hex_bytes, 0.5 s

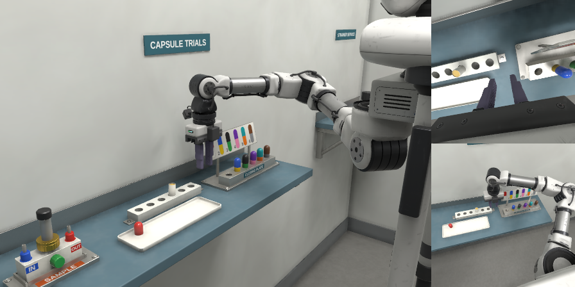R -34 388 1088, 0 100 0, 63 0 78, 29. Base. Camera 484, 0 29 96, 100 0 0

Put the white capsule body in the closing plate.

93A3868C3800800800BC0800800800
